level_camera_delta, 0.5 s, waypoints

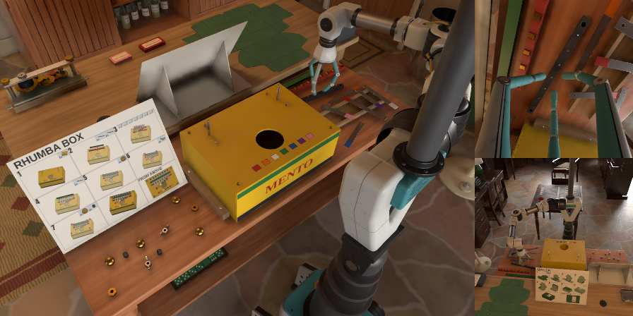R 324 949 1189, 0 100 0, 48 0 -88, 41, tips 0 -27 199, 23 13 199, -24 14 199. Base. Camera 1759, 0 76 66, 100 0 0

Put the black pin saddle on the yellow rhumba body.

R498536501500501500501t500500500i500500500m500500500
